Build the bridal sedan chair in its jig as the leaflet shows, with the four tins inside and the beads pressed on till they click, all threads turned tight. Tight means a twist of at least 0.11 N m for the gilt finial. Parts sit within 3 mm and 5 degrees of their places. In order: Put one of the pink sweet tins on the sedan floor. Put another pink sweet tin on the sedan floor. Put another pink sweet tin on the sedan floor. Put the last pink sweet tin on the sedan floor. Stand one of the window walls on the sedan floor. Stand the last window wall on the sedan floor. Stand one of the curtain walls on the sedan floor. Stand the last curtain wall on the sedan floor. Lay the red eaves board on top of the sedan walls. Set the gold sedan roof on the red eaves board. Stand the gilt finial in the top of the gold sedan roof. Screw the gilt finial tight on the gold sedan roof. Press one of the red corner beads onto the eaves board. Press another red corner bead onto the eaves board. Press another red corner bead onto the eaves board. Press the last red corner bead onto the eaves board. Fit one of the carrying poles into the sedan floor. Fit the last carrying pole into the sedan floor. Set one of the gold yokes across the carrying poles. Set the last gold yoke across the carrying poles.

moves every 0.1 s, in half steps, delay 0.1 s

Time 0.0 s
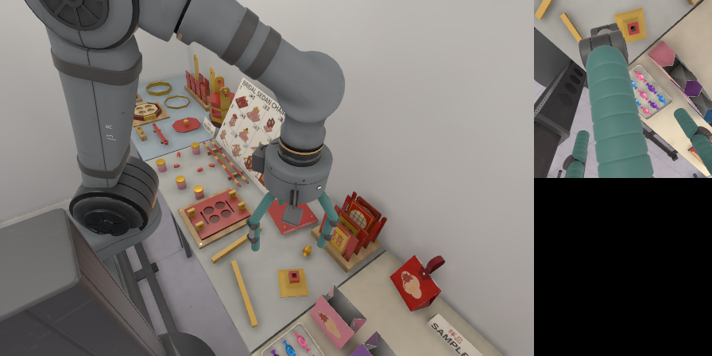C544 R515611327500600500582500557128e462512323

hold
R500506500
R500518500e500518500
R500534500e500536500
R500548500e500544500
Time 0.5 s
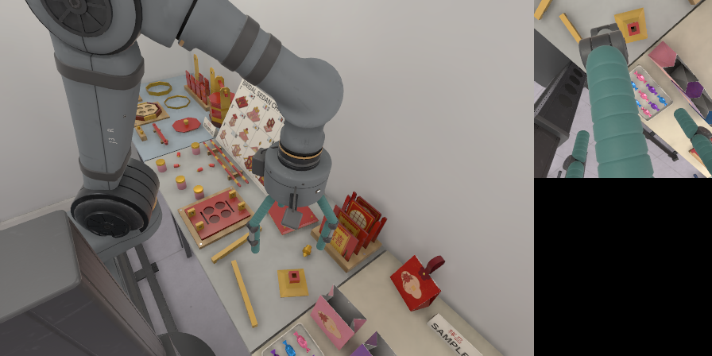C544 R515614327500600500582500557128e462514323

R500552500e504544501
R500548500e502542501
R500542500e500542500
R500538500e498542499
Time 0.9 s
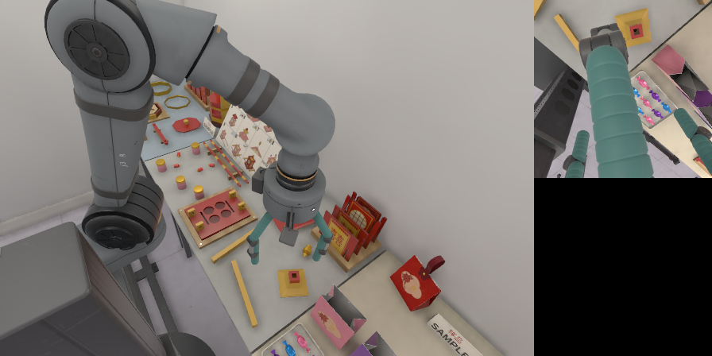C544 R515625327500600500582500557128e463523323

R500528500e494540498
R500512500e494524498
hold
hold
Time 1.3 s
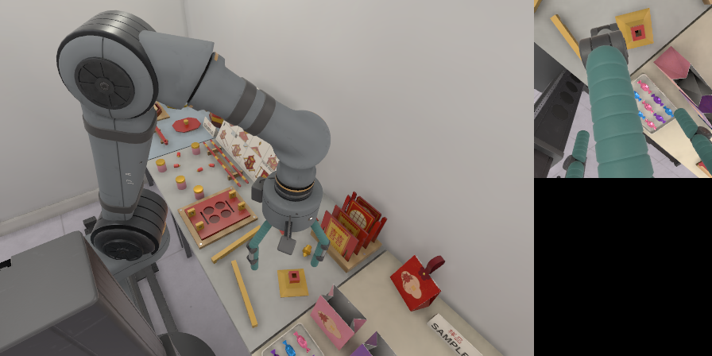C544 R515629327500600500582500557128e462531323

hold
hold
R485510518500500500460
R469518540500498500460
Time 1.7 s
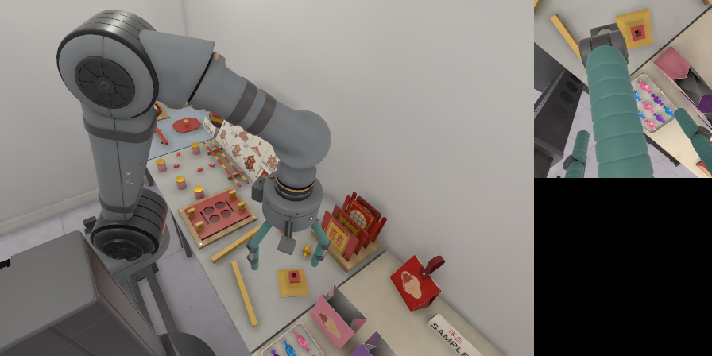C544 R515630327500600500582500557128e462531323

R452526564500498500460
R443532577500498500460
R436536583500498500460
R436536585500498500460
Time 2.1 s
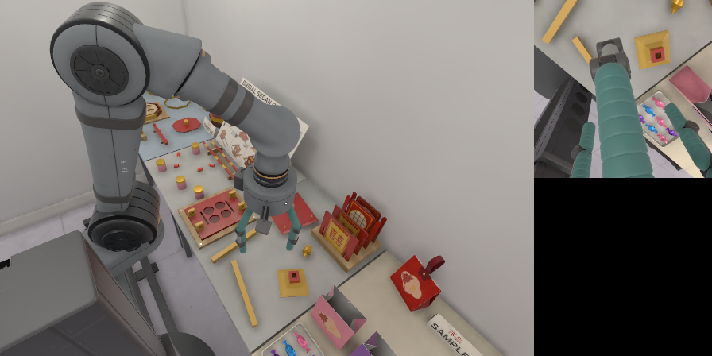C544 R504636341500600500581500558102e457530329

R436536585500498500460
R436538585502498501463
R436538585502498501500
R436536583
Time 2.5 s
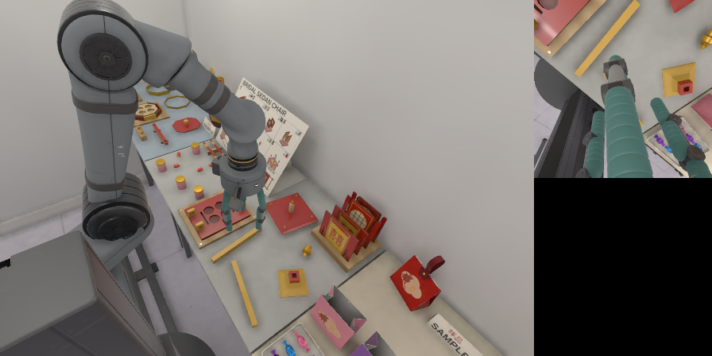C544 R491644359500600499581501559066e452531338

R436536585500498500500
R436536585502496501500
R438536586502496501500
R438536584
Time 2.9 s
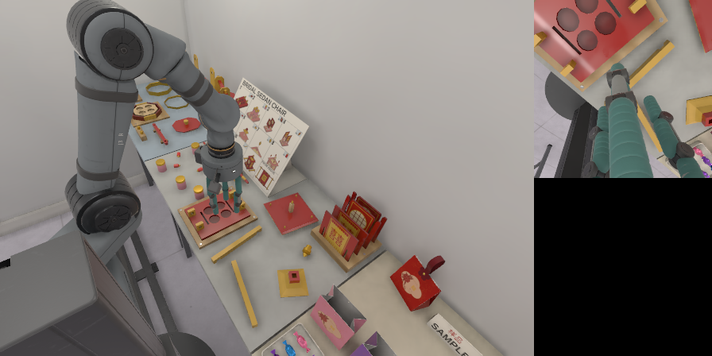C544 R477652378500600499579501561052e448533351

R436536585502498501500
R436536585
R438536586502496501500
R438536586
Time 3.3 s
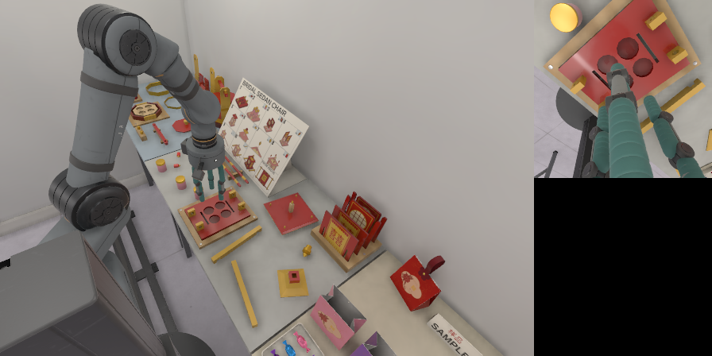C544 R463660396499600499579501562052e443539365

R439536582
R443534575503498499500
R460534554
R479532531502498501500
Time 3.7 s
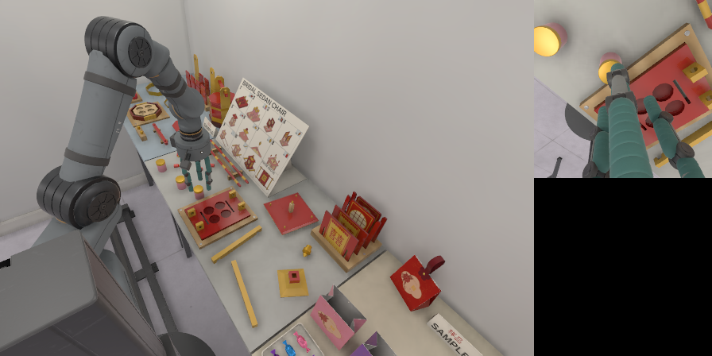C544 R450668413500600498578501563052e437546379

R493520513
hold
hold
hold
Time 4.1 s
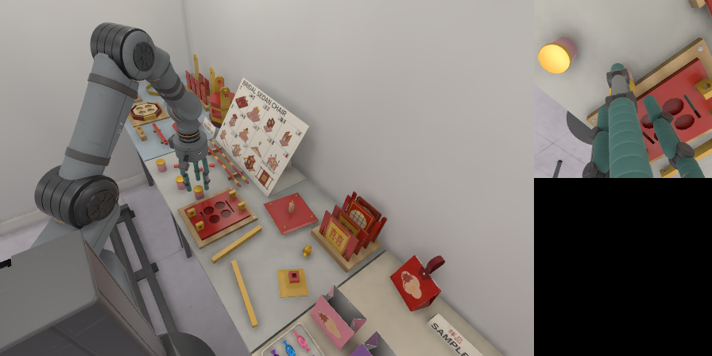C544 R448671415500600499577501563052e435550384

hold
hold
R502500501
hold
R502500501
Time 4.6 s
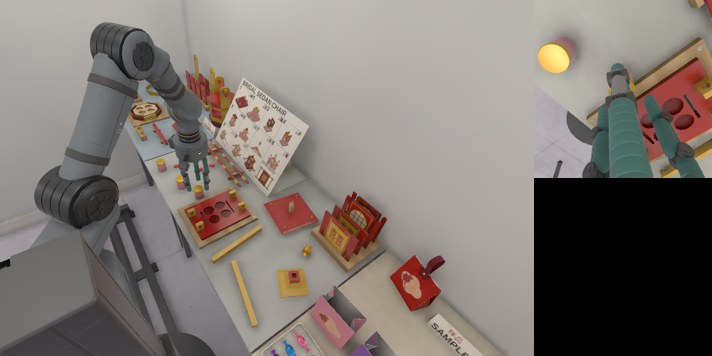C544 R449671415499600499577501563052e436550383

hold
hold
hold
R498516499
R496530499
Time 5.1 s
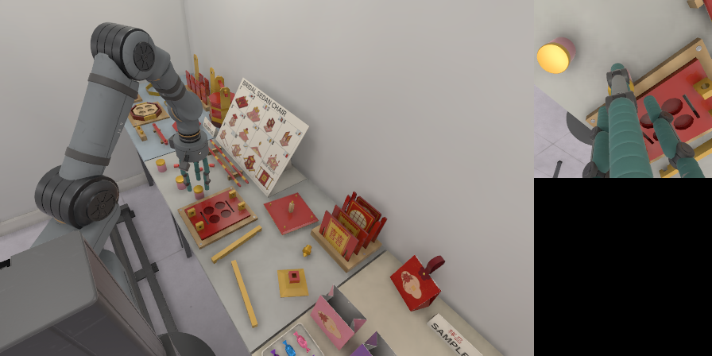C544 R449671415500600499577501563052e436550383

R496536499
R498530499
R500518500503500499500
hold
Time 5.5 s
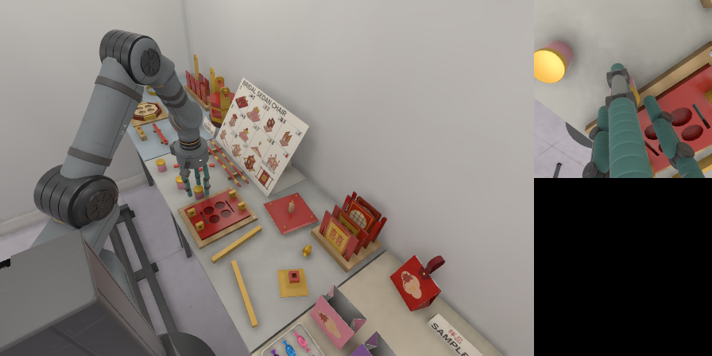C544 R448678415499600499577501563052e437554387

hold
R500500500500500500479
hold
hold
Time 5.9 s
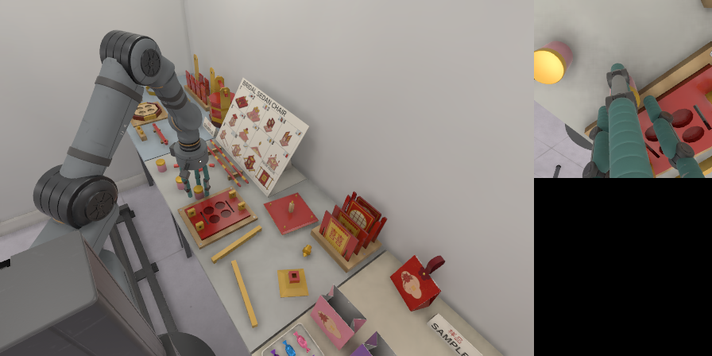C544 R448679415500600500577500563049e437554387

hold
hold
hold
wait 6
R503480497
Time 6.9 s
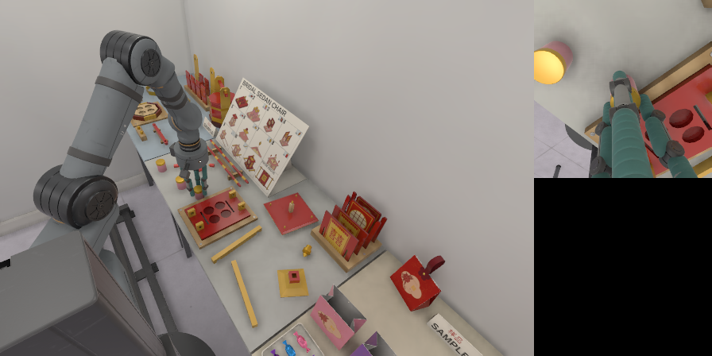C544 R448679415500600500577500563033e437554387

R509462493
R515460486
R519468481
R528474476
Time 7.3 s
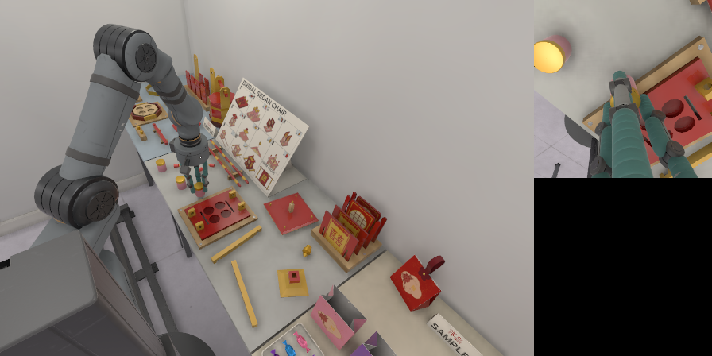C544 R450673414500600500577500564033e437550383

R537476468
R556474456
R571472445
R576474436
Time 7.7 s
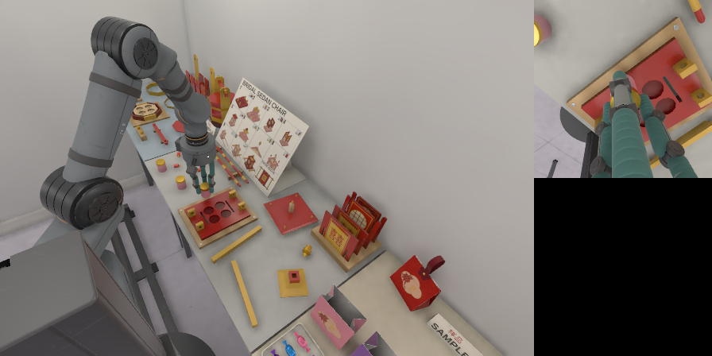C544 R458667407500600500577500564033e441545376

R571482438
R555508454
R535536472
R515548488
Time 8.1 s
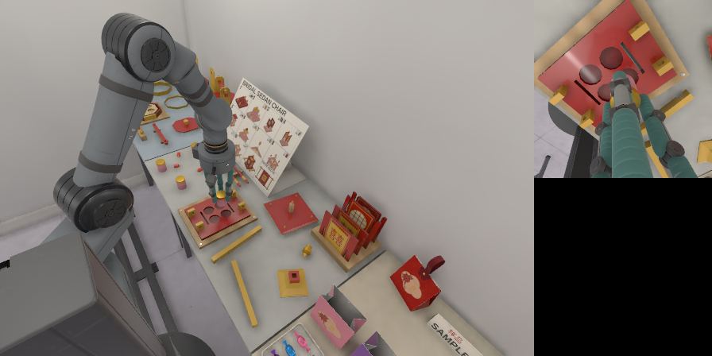C544 R473664394500600501577500564033e451542368

R503542497
R498524499
R500508500
hold
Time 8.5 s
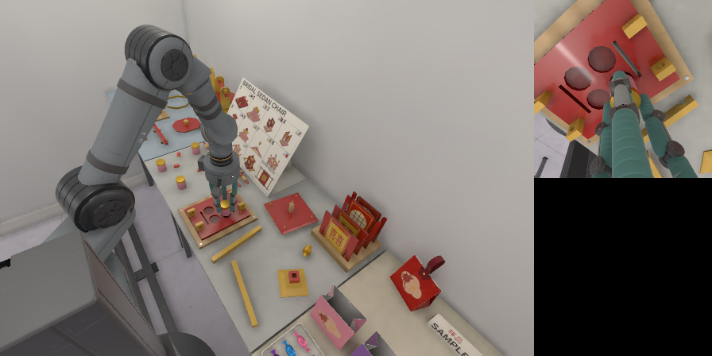C544 R475672393500600500577500564033e456547371

hold
R500506500
R500512500498500499500
R500514500
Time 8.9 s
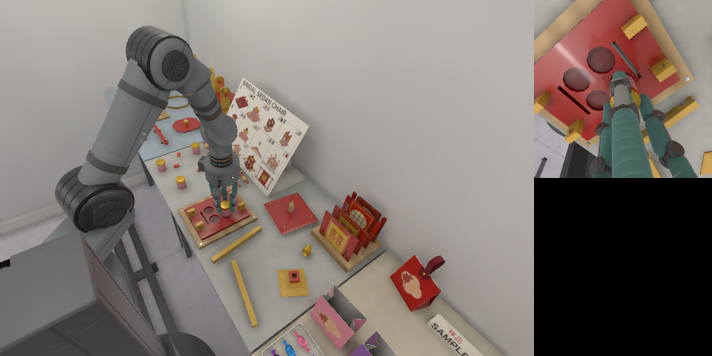C544 R475674393500600500577500563033e456547372

R500512500
R500506500
hold
hold
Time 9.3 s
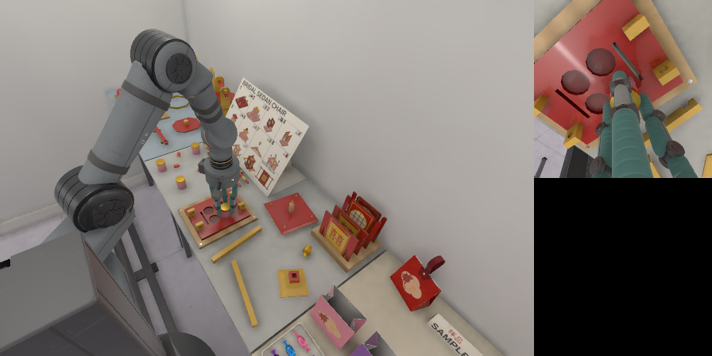C544 R475675393500600499577501563034e457549373

R500500500500500500507
hold
hold
hold
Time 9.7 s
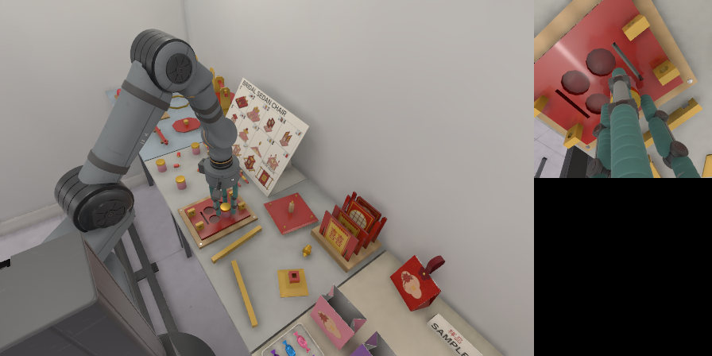C544 R475675393500600499577501563041e457549373

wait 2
R499478502
R497456503500500500511
R486458510500504500500
R475472517500506500500
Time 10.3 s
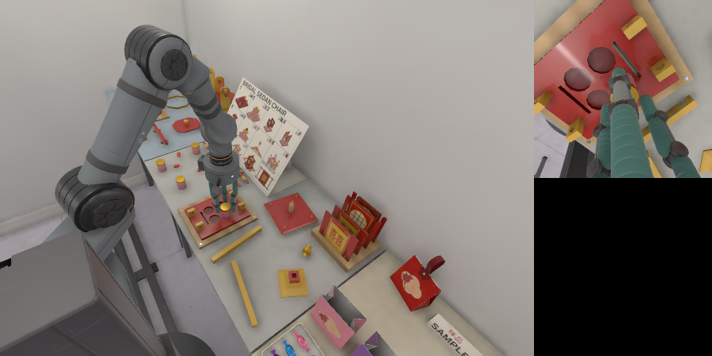C544 R475671393500600499577500563043e455546371

R465484526500508500500
R456488535500510500500
R439490546500512500500
R426492554499516502500
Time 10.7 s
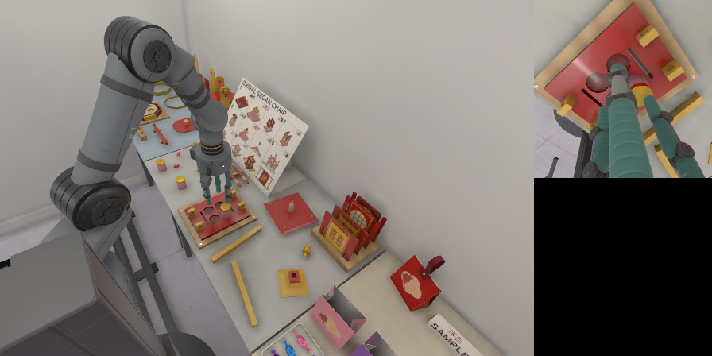C544 R468666398500600499581500559052e448544372

R431496552500514500500
R445498542500512500500
R457500531502510501500
R461500531502508501500
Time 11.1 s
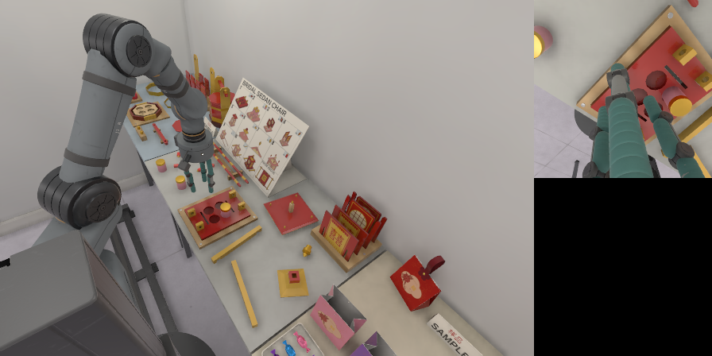C544 R454665409500600499587500550052e437545377

R447502541500512500500
R430506554500516500500
R422510559502516501500
R425514556502516501500
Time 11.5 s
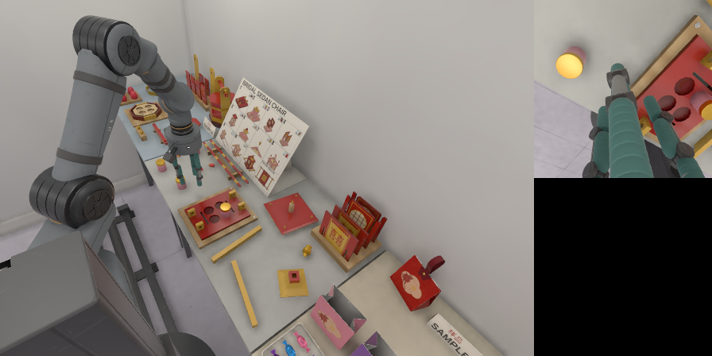C544 R442666418500600499591500542052e429547382

R447522541502512501500
R468526525502506501500
R488518511
hold
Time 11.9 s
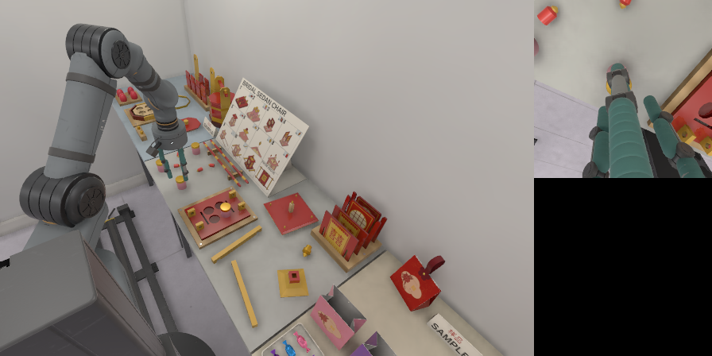C544 R430670427500600499594500534052e421552388

hold
hold
hold
hold
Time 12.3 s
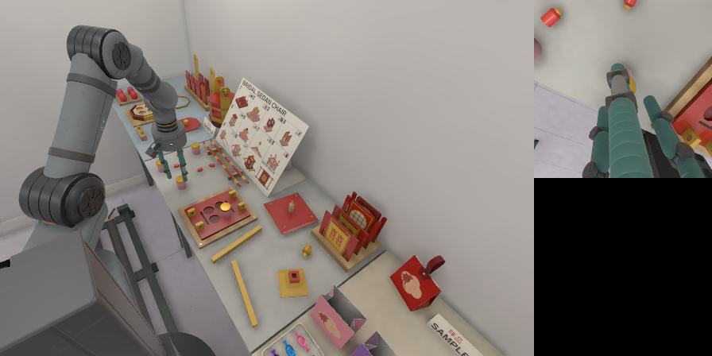C544 R430671427500600500594500534052e421553389

R500518500
R500534500499502502500
R500538500
R502532501500500500500
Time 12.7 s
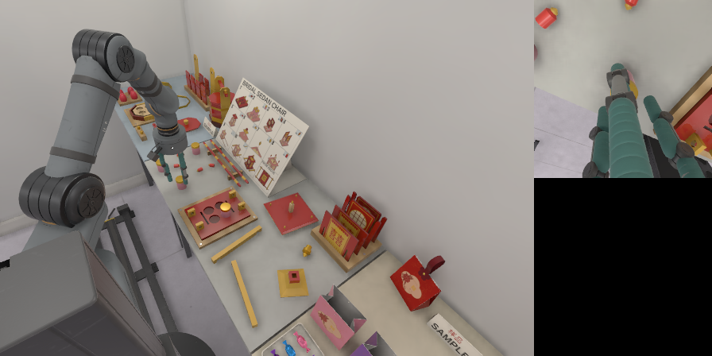C544 R430675427499600499594501533052e422555391

R501520498
hold
hold
R500498500500500500479
hold
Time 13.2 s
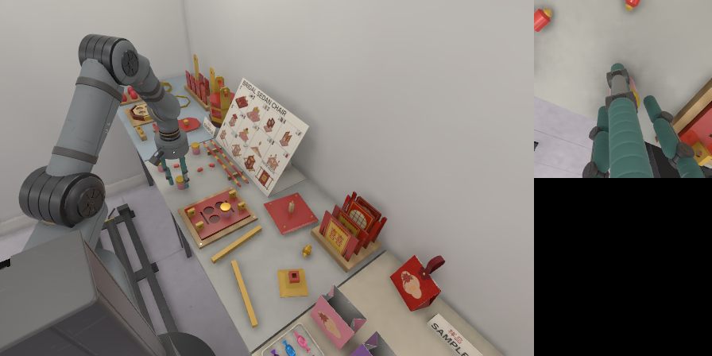C544 R430679427499600499594501533052e422558393

hold
hold
hold
hold
